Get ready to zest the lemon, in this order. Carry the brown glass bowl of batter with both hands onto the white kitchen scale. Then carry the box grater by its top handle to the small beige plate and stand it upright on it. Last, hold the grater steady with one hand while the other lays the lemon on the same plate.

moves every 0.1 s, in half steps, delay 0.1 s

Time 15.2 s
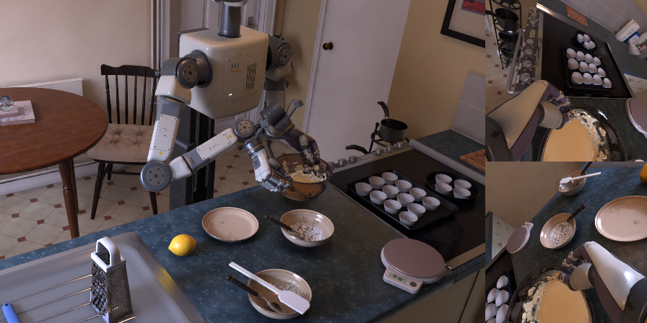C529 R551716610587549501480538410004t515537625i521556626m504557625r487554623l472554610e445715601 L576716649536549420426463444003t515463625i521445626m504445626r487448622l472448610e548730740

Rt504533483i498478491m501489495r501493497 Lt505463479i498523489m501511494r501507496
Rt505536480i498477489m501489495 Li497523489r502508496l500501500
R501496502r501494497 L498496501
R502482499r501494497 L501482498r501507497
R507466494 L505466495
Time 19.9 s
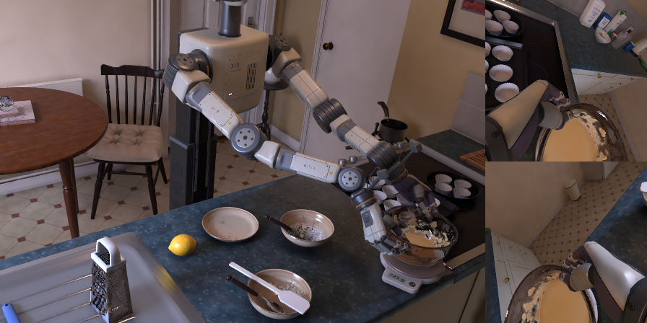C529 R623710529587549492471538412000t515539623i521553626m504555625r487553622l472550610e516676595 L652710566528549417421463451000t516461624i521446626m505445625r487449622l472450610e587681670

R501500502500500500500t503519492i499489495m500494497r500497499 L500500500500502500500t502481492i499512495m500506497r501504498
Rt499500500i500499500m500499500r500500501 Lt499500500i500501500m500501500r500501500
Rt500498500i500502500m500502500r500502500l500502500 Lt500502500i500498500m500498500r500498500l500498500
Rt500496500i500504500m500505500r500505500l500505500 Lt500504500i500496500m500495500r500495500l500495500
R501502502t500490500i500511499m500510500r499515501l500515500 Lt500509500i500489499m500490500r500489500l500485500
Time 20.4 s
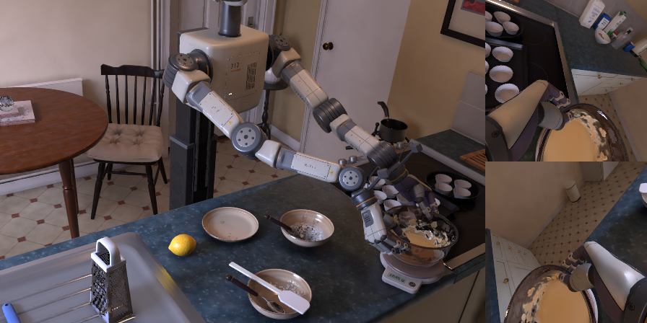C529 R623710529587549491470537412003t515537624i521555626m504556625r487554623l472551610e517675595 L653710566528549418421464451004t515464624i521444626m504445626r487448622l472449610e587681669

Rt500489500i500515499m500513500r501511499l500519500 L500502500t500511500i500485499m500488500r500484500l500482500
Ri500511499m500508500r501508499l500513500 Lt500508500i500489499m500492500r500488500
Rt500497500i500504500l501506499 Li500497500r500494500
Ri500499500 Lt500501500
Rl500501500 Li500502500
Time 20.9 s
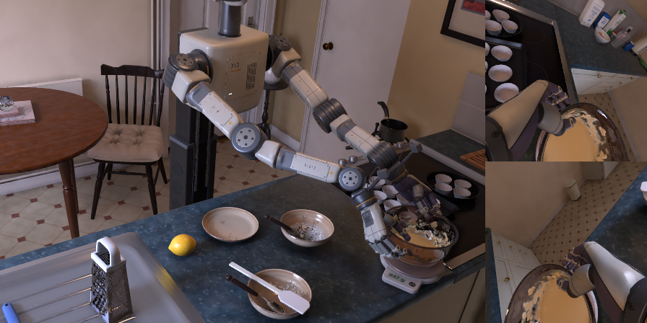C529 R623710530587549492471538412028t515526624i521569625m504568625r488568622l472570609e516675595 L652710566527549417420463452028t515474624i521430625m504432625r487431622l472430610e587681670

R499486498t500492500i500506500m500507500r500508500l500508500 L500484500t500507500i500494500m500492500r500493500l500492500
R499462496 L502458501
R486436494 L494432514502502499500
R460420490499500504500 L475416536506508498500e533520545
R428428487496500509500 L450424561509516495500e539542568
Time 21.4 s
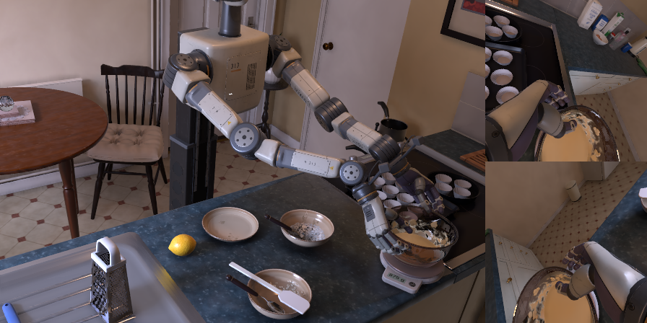C529 R623703529587549492471538412041t515519624i521574625m503575625r488576622l473577609e514675593 L652702567527549417420463452041t515481624i521425625m504425625r487425622l472422610e589681671

R400450484495500512500 L429444582512524492500e540554585
R383470480495498512500e398534447 L418460593514528492500e533552591
R378478479495498514500e396526452 L414466594514528492500e529540585
R378478479494498514500e400516459 L413466592514528492500e525526578
R376478480494500514500e399510465 L414468594516530491500e524518572
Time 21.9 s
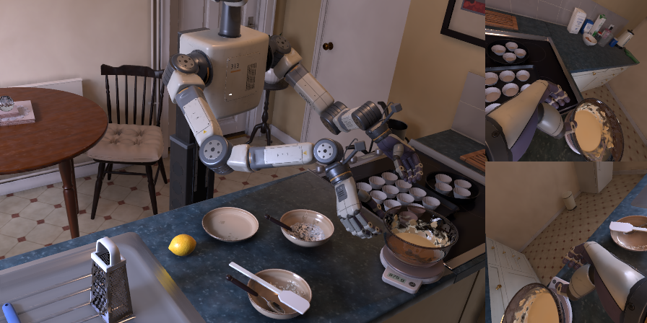C529 R597690524582557490467531411042t515518624i521575625m504575625r488576622l473578609e492682580 L634687588514557419410473465042t515481624i521425625m504424625r487424622l472422610e599692691

R379478481495500514500 L416466594516530491500e522508565
R379478481495498514500 L416466594516528491500e522502556
R378478479495498514500 L414466594516528491500e522498550
R380478479495500514500 L413466592517528493500e519492540
R380478479495500514500 L415464592515528494500e517488533
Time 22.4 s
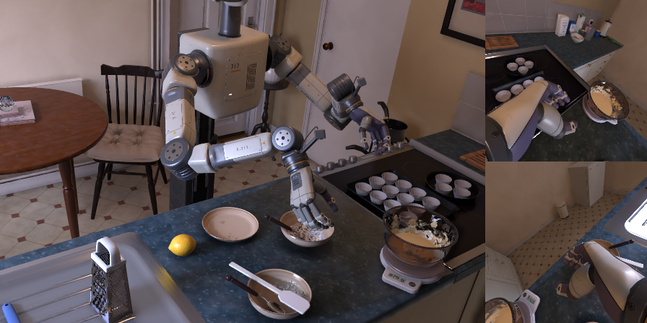C529 R565684519574566487464522409042t515518624i521575625m503575625r488576622l473578609e466683573 L611679613500567426402484486042t515481624i521425625m504424625r487424622l472422610e604694707

R378476479494500514500 L417464589515528494500e533464537
R381478481494500514500 L428470580514526492500e546438539
R387476481495500514500 L446478560511520495500e542430534
R403480485497498513500 L467488538508512498500e529450523
R426486487496498509500 L485494514e515474510
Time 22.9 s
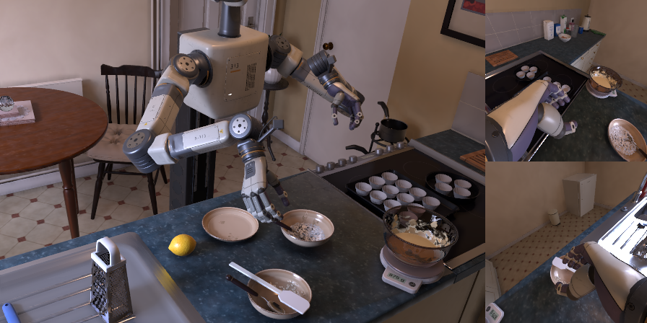C529 R533679514565574483462512408042t515518624i521575625m504575625r488576622l473578609e440677572 L591671634489575435401491507042t515481624i521425625m504424625r487424622l472422610e613684717

R454492492497500505500
R482498495
hold
R502500499
hold
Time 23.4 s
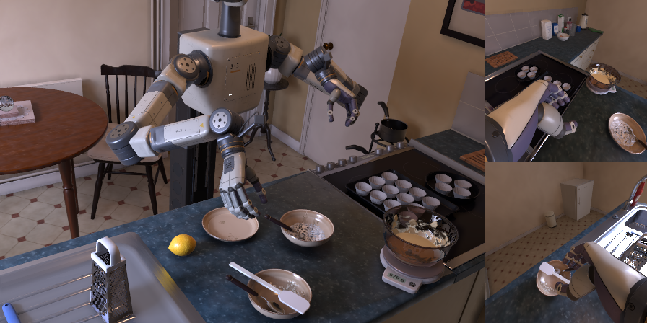C529 R522677512562576482462509408042t515518624i521575625m503575625r488576622l473578609e431673573 L589670636488577437401491509042t515481624i521425625m504424625r487424622l472422610e615681718

L500500500 B499498496
B498491484
B497482468
B496473452
B496466441
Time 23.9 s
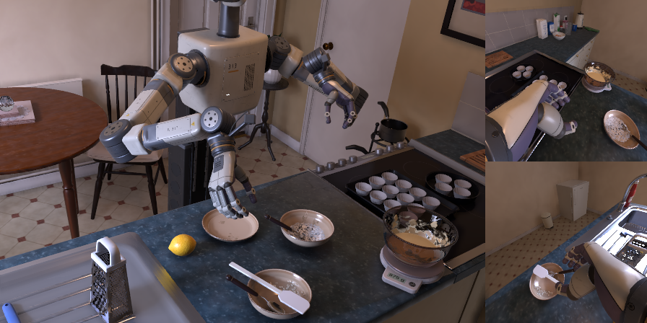C529 R511676510561576479457509410042t515518624i521575625m504575625r488576622l473578609e422673574 L584670630484576437401491514042t515481624i521425625m504424625r487424622l472422610e612681710

B497462434
B498461432
B500464437
B502469445
R505498503501500502500 B503476456
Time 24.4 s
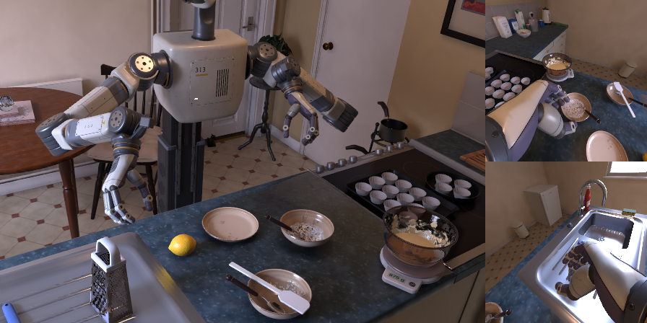C529 R446677496555576465437510423042t515518624i521575625m503575625r488576622l473578609e378673580 L547670596470577443407491537042t515481624i521425625m504424625r487424622l472422610e595681667

B503484471
B501494488
hold
R510494506
hold
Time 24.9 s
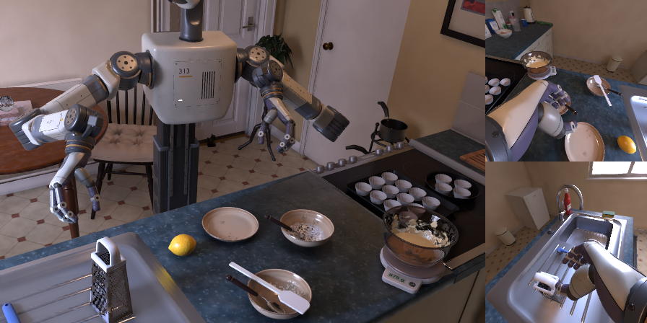C529 R422677494551576461431510429042t515518624i521575625m503575625r488576622l473578609e362673585 L531670584465577446411491545042t515481624i521425625m504424625r487424622l472422610e586681651

hold
hold
hold
hold
hold
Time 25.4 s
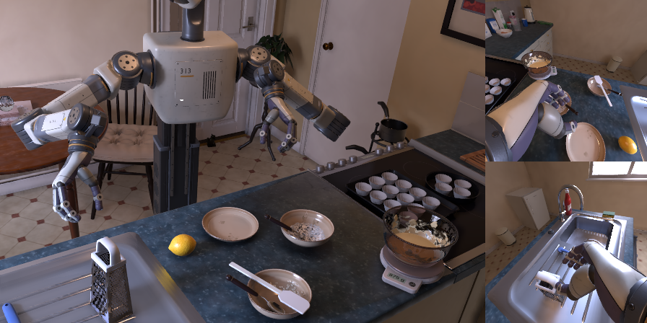C529 R423677494551577460430509429042t515518624i521575625m503575625r488576622l473578609e362673585 L532670585465577446411491545042t515481624i521425625m504424625r487424622l472422610e586681651

R516512489t500504500i500499500r500497500l500498500
R529528476t501513498i499494499m501497499r500495500l500496500
R539540467500498500500t500503500i500499500m501499500l500496500
R541542466t501514497i500492499m500495499
R534540472t499497502i500499501m500497501
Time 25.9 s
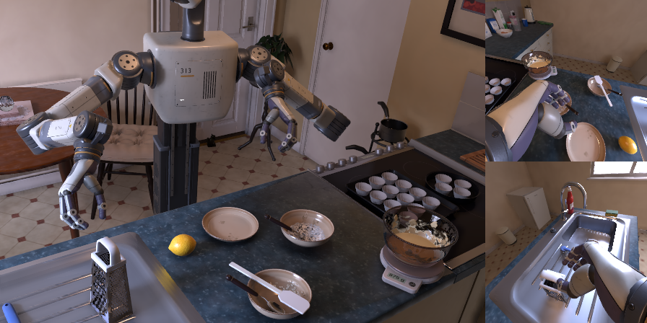C529 R428681491551577461431509428031t516526623i521571625m504573624r488572622l473574609e367676582 L532670585465577446411491545042t515481624i521425625m504424625r487424622l472422610e586681651

R526536481t500507499i500496500m500498500
R519532486t499493502i500503501m500500501
R516530489i500502500
R508520492t500493501
Rt500497500
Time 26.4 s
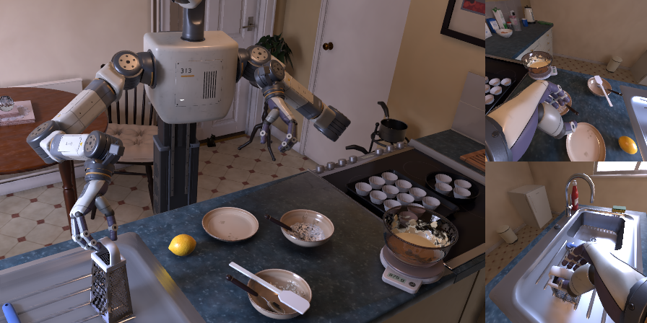C529 R435690485551577461431509428030t515526624i521570625m504571625r488571622l473574609e374681579 L532670585465577446411491545042t515481624i521425625m504424625r487424622l472422610e586681651

R500500500
hold
hold
hold
Rt500512500i500489500m500488500r500488500l500488500
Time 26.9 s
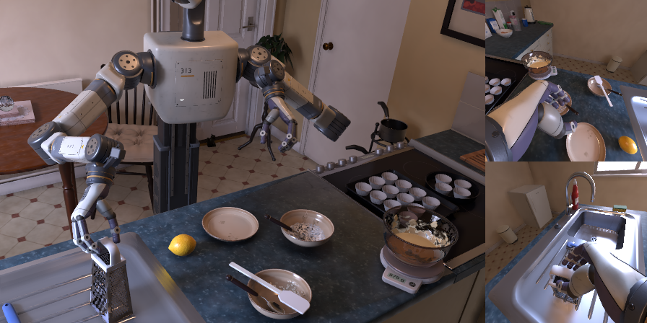C529 R436691485551576461431509428033t515523624i521571625m504571625r488571622l473574609e375681579 L532670585465577446411491545042t515481624i521425625m504424625r487424622l472422610e586681651

hold
Rt500511500i500489500m500492500r500492500l500489500
Rt500502499i500500499m500501499l500497500
Rt501503498i500500499m500502499r500498499
Rt501506498i500498499m500499499l500499500
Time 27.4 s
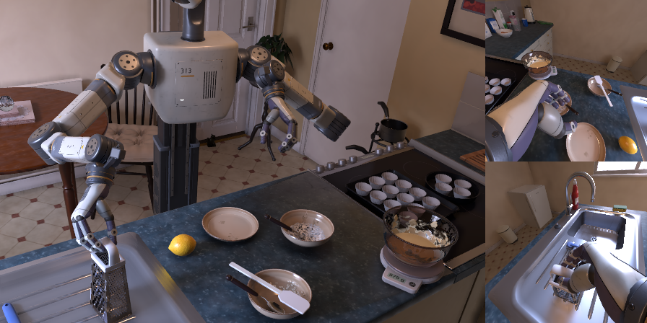C529 R436691485551577461431509428016t515531625i521562625m504561625r488561622l472561609e375681579 L532670585465577446411491545042t515481624i521425625m504424625r487424622l472422610e586681651

R501488502t501507499i500495499m500496500l500496500
R501468502500498500500i500494499r499500500
R506442507500492500500t500505499
R512422515500484500500t500504499e493468489
R521414525500476500500t501505499r501499500
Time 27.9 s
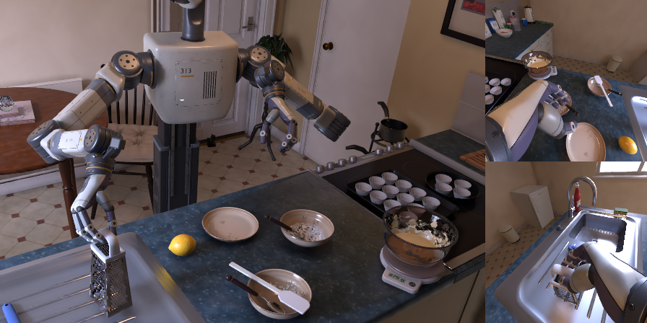C529 R437683486553577463434509426012t515533624i521562625m504558625r487561622l472557609e375679578 L532670585465577446411491545042t515481624i521425625m504424625r487424622l472422610e586681651

R528412534500468500500
R536426542500464500500
R542446549500462500500r500498499
R548468555500460500500
R551484557500460500500
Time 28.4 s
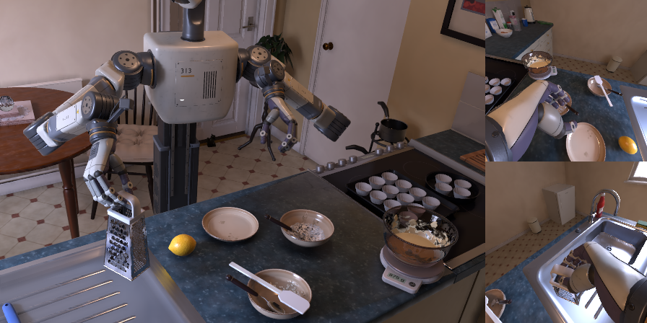C529 R446665497561577480459509409012t515533624i521562625m504558625r488561622l472557609e374672576 L532670585465577446411491545042t515481624i521425625m504424625r487424622l472422610e586681651

R551494559500462500500
R554498560499462498500
R556500559499460498500e500500500
R556498559502460499500r499500500e505500496
R554498560500460500500
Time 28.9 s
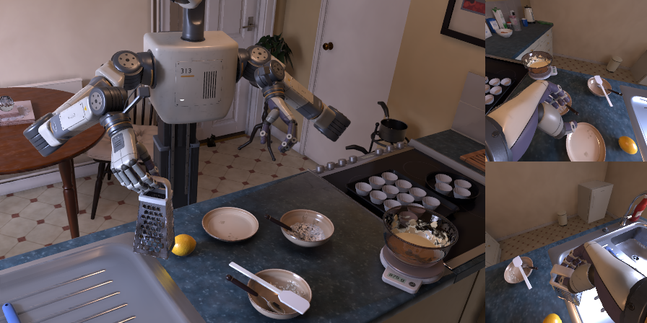C529 R461664514564577503494509401012t515533624i521562625m504558625r488560621l472557609e374673576 L532670585465577446411491545042t515481624i521425625m504424625r487424622l472422610e586681651

R554498560500460500500
R554500560500460500500
R555498558500460500500
R555498556502462499500
R553498556502462499500
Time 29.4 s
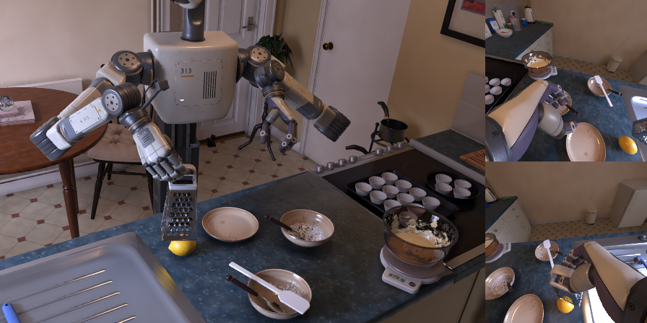C529 R475664530559577525530509405012t515533624i521562625m504558625r487561622l472557609e379674574 L532670585465577446411491545042t515481624i521425625m504424625r487424622l472422610e586681651

R553500556500462500500
R553500556500460500500
R553500556500460500500
R553498556500462500500
R555500558500462500500
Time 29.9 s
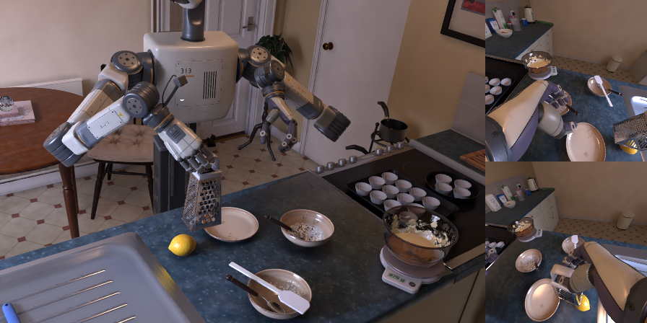C529 R488664546546577544561509421012t515533624i521562625m504558625r487561622l472557609e389676570 L532670585465577446411491545042t515481624i521425625m504424625r487424622l472422610e586681651

R555500556500462500500
R555508558500460500500
R556522561502460499500
R553540558502466499500
R547554549499474498500
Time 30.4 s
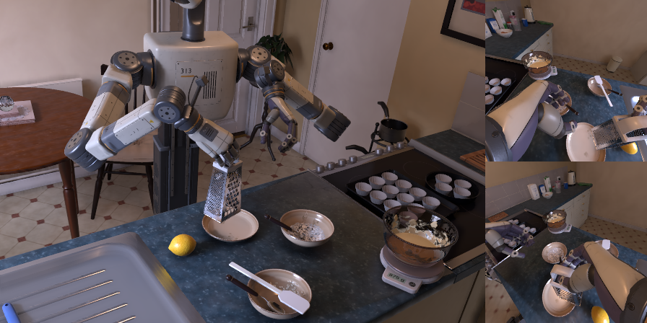C529 R502667562528576558585509448012t515533624i521562625m504558625r487561622l472557609e404678568 L532670585465577446411491545042t515481624i521425625m504424625r487424622l472422610e586681651

R535554538499482498500
R524546529500488500500
R513528517500492500500
R506512507
hold
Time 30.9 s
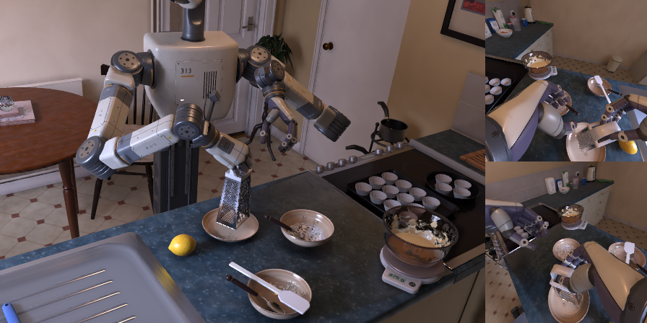C529 R509678570520576561591509460012t515533624i521561625m504558625r487561622l472557609e411684570 L532670585465577446411491545042t515481624i521425625m504424625r487424622l472422610e586681651

hold
R498498501
R500508500
R502524499501496498500
R502536501503494497500
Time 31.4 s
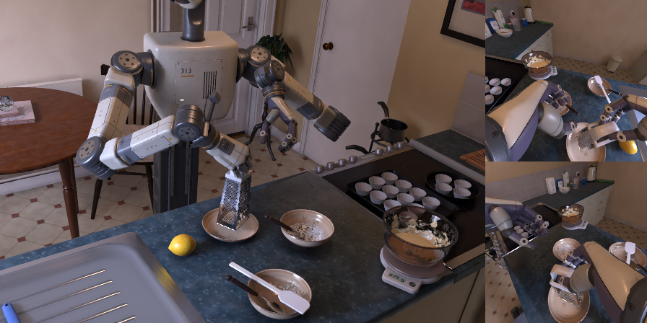C529 R510680570520576561591509460012t515533624i521561625m504558625r487561622l472557609e411685570 L532670585465577446411491545042t515481624i521425625m504424625r487424622l472422610e586681651

R502538501503494497500
R502532499501496498500
R500526500501498498500
R501520502t500503499i500497499
R500510500t500499500i500501500
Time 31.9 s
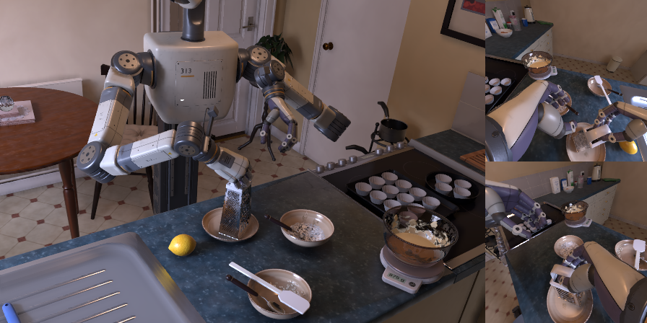C529 R510688570519574564593507464010t515534624i521560625m504558625r487561622l472557609e410690573 L532670585465577446411491545042t515481624i521425625m504424625r487424622l472422610e586681651

Rt500496500i500504500m500502500r500502500l500502500
Rt500494500i500506500m500505500r500505500l500505500
Rt500489500i500510500m500512500r500510500l498514500
Rt500491500i500507500l500513500
Rt500495500r501507500l500510500
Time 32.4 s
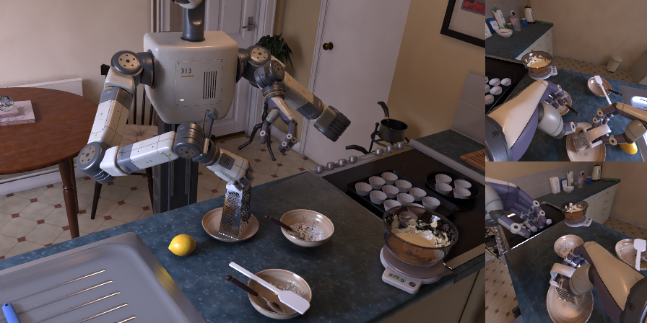C529 R510689570519574564593507464027t515526624i521569625m504566625r487567621l471567609e410691573 L532670585465577446411491545042t515481624i521425625m504424625r487424622l472422610e586681651

Rr501504500l501504500
Rr501503500
hold
hold
Rr499501501
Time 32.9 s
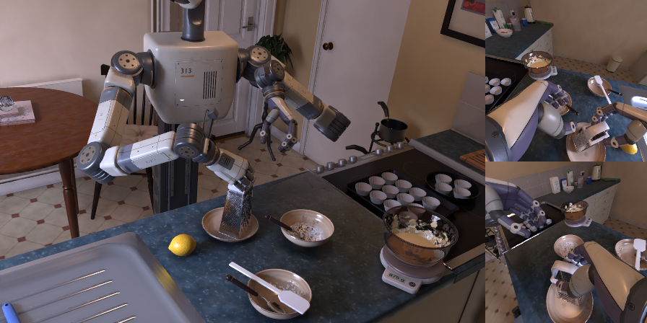C529 R510689570519574564593507464033t515523624i521570625m504570625r488572621l472573609e410691573 L532670585465577446411491545042t515481624i521425625m504424625r487424622l472422610e586681651

R498490492t500488500i500513500m500513500r499514500l500513500
R493472475t500486500i500514500m500514500r499517500l501512500
R485466454498510501500t500490500i500510500m500510500r500511500l501509499
R476474436496526499500t500484500i500514500m500515500r500512500l501510498
R471490431493538498500t500485500i500514500m500514500r500511500l500511497 L493500498t500497500i500502500m500501500r500502500l500503500
